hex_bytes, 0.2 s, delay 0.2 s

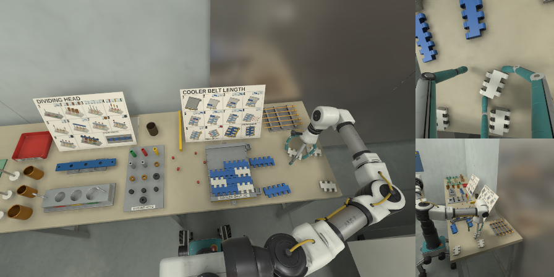R 449 975 446, -13 97 -19, 53 23 81, 96, tips 0 -54 199, 47 27 200, -47 27 199. Base. Head -6 60. Camera 995, -1 87 49, 100 1 0

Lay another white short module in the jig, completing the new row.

80080080080080080087E8008118007ED7F68008127F9800800800800800800
